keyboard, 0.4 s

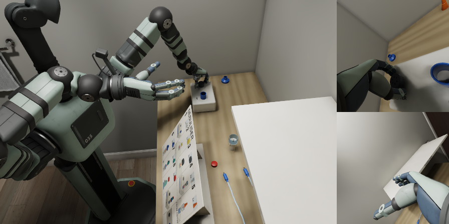R -45 375 514, 79 2 61, 61 11 -79, 81, tips 13 -10 103, 18 89 104, 3 90 105, -11 90 102. L 79 865 1067, -1 100 0, -80 -1 -60, 46, tips 13 -10 104, 20 -67 105, 6 -68 105, -9 -34 54. Base. Camera 1755, -8 70 71, 99 12 0

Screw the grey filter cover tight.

L> a1 r1 w1 i1 q45 x1 ring 0 0 2
